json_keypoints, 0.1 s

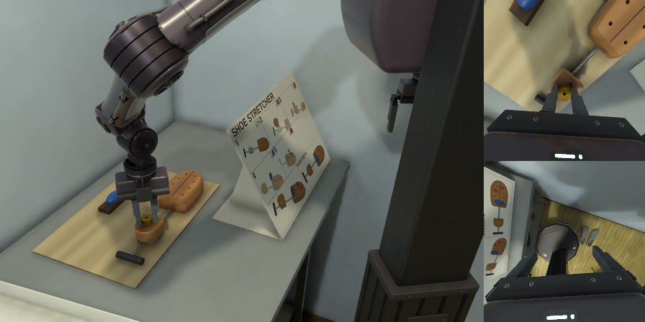R 273 -154 220, 0 0 -100, -17 -99 0, 110. L 175 514 70, 0 0 -100, 13 -99 0, 26. Camera -671 420 734, 84 -12 -52, -13 -99 2
{"right": {"points": [273.0, -153.1, 339.8, 283.7, -89.6, 219.5, 261.5, -217.7, 220.1]}, "left": {"points": [174.6, 514.7, 190.1, 177.7, 491.6, 70.1, 171.6, 537.0, 70.0]}}

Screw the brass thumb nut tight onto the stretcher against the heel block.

{"right": {"points": [273.7, -152.7, 339.8, 284.2, -89.3, 219.4, 262.2, -217.4, 220.1]}, "left": {"points": [174.6, 514.4, 188.2, 169.4, 499.4, 68.2, 180.8, 529.2, 68.2]}}
